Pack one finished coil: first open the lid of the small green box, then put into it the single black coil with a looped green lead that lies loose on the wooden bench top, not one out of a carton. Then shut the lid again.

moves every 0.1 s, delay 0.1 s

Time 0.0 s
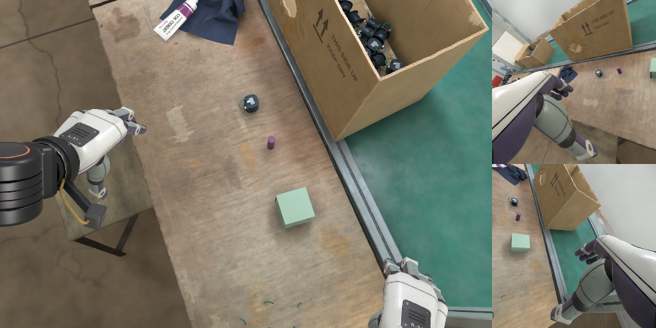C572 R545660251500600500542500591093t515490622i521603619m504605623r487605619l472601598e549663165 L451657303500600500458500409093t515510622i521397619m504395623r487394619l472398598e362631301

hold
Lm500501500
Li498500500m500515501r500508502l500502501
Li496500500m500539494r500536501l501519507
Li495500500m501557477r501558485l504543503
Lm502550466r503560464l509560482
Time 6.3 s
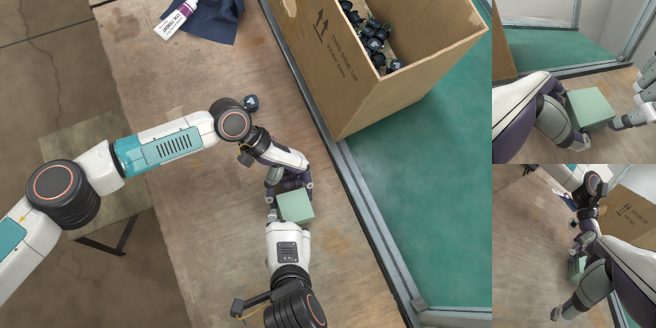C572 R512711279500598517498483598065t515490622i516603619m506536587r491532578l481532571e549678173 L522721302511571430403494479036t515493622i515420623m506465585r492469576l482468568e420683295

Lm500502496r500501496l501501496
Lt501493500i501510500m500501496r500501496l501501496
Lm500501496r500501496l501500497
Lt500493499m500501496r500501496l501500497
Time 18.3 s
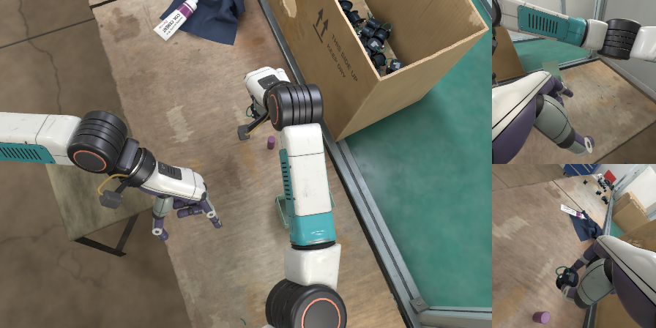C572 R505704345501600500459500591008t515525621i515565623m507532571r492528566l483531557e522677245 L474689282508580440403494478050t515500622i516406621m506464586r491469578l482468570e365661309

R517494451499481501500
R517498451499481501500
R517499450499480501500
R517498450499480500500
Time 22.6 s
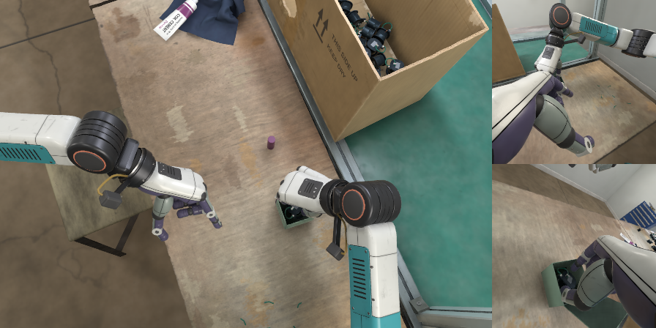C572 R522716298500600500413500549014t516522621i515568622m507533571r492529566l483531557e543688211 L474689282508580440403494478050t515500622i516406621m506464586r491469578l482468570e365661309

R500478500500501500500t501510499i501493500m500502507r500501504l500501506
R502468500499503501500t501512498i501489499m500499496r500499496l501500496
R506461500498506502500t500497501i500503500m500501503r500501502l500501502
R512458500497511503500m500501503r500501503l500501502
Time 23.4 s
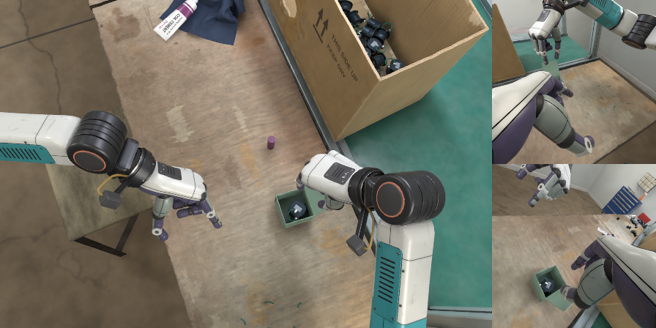C572 R528692297493600495424497565016t515523622i515572623m507536585r492531577l482533568e544677213 L474689282508580440403494478050t515500622i516406621m506464586r491469578l482468570e365661309

R525500498494523507500
R526508497494523507500
R525518497495522507500
R518526497496518505500
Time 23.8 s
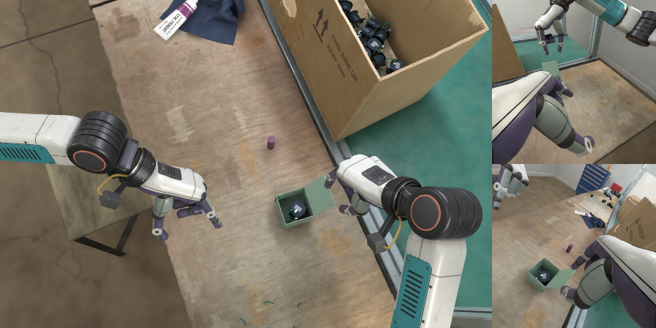C572 R540690296477597491455498589017t515523622i515572623m507536586r492531578l482532570e546676208 L474689282508580440403494478050t515500622i516406621m506464586r491469578l482468570e365661309

R508530498497511503500
R497524497499505501500
R488511496
R483498494
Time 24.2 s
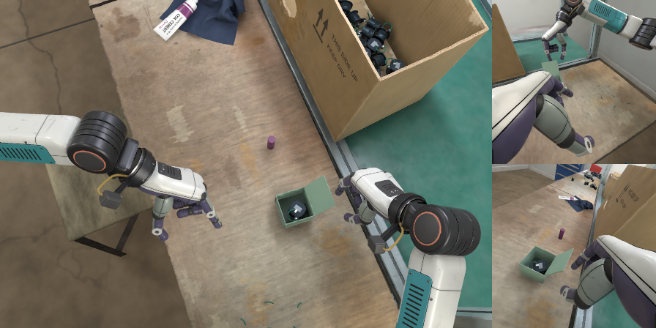C572 R544701295470595491472501596017t515522622i515572623m507536586r492531578l482532570e547681202 L474689282508580440403494478050t515500622i516406621m506464586r491469578l482468570e365661309

R480492494501500498500
R478492494501500494500
R475495493502500491500e504492486
R472500492503500489500e503495485
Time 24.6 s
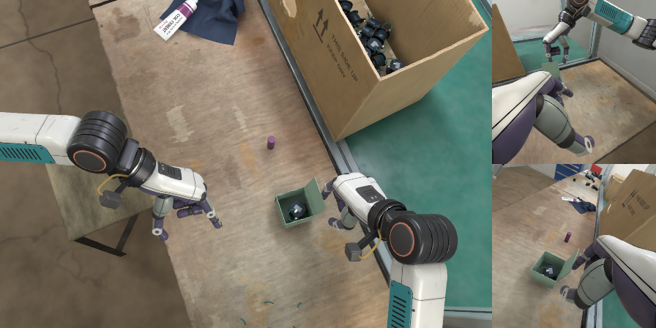C572 R537701293473596492473500596017t515522622i515572623m507536586r492531578l482532570e548681198 L474689282508580440403494478050t515500622i516406621m506464586r491469578l482468570e365661309

R472505491504500488500e502499486
R475511492504500488500
R479516494503500489500
R484518495502499492500
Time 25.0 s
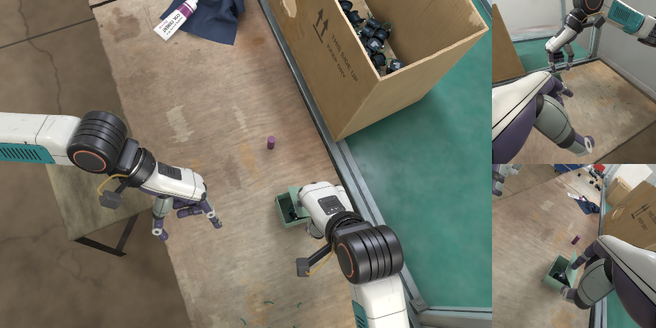C572 R525703290492600498473500596017t515522622i515572623m507536586r492531578l482532570e549680192 L474689282508580440403494478050t515500622i516406621m506464586r491469578l482468570e365661309

R491516497501499496500
R496513499
R499509499
R500505500
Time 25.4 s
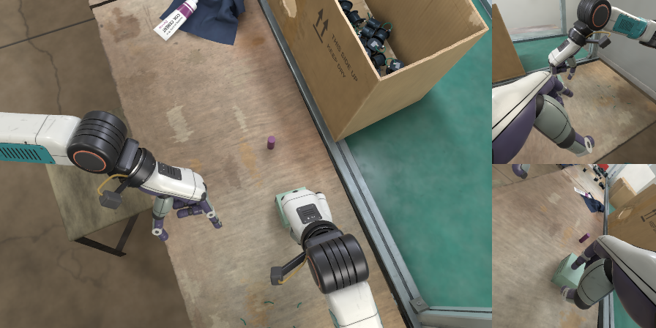C572 R520710289500600499473501596017t515522622i515572623m507536586r492531578l482532570e549682190 L474689282508580440403494478050t515500622i516406621m506464586r491469578l482468570e365661309

hold
hold
R500502499i499501501
Ri499502501
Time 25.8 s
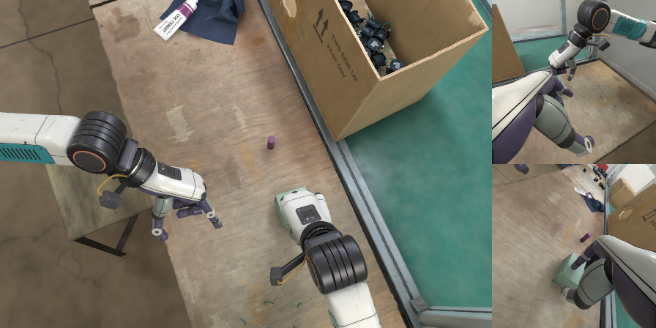C572 R520711289500600500473500596017t515522622i515572623m507536586r492531578l482532570e549682189 L474689282508580440403494478050t515500622i516406621m506464586r491469578l482468570e365661309

R500495499t500495500i499507500
R500482499t500492500i500512500
R499470495t500489500i500512499
R497467486t500489500i501510499
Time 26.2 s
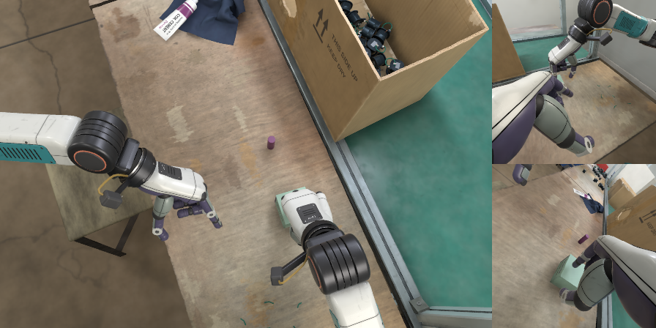C572 R520706288500600500473500596027t515517622i515580623m507536586r492531578l482532570e549681190 L474689282508580440403494478050t515500622i516406621m506464586r491469578l482468570e365661309

R495469477t500490500i500508499
R494472471
R493473468
R493474466
